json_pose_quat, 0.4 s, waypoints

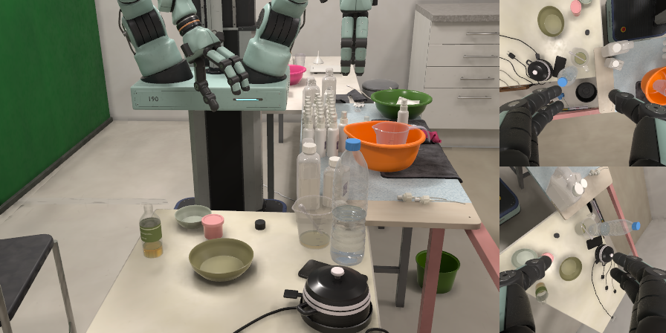R 551 120 379, 26 48 -84, 59 61 53, 107, tips 0 -67 176, 15 62 178, -15 62 178. L 611 424 475, 0 0 -100, -100 8 0, 82, tips 0 58 177, 15 -46 178, -15 -46 178. Camera 1835 326 737, -91 -11 -39, -11 99 -3
{"right": {"position": [0.551, 0.120, 0.379], "rotation": [0.038, 0.339, 0.896, 0.282], "gripper": 0.107, "thumb": [0.000, -0.067, 0.176], "index": [0.015, 0.062, 0.178], "middle": [-0.015, 0.062, 0.178]}, "left": {"position": [0.611, 0.424, 0.475], "rotation": [0.000, 0.678, -0.735, 0.000], "gripper": 0.082, "thumb": [0.000, 0.058, 0.177], "index": [0.015, -0.046, 0.178], "middle": [-0.015, -0.046, 0.178]}}

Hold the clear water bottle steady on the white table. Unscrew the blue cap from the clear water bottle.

{"right": {"position": [0.558, 0.184, 0.342], "rotation": [0.005, 0.443, 0.813, 0.378], "gripper": 0.106, "thumb": [0.000, -0.065, 0.177], "index": [0.015, 0.063, 0.178], "middle": [-0.015, 0.063, 0.178]}, "left": {"position": [0.637, 0.426, 0.458], "rotation": [0.002, 0.454, -0.891, 0.000], "gripper": 0.062, "thumb": [0.000, 0.042, 0.177], "index": [0.015, -0.041, 0.178], "middle": [-0.015, -0.041, 0.178]}}
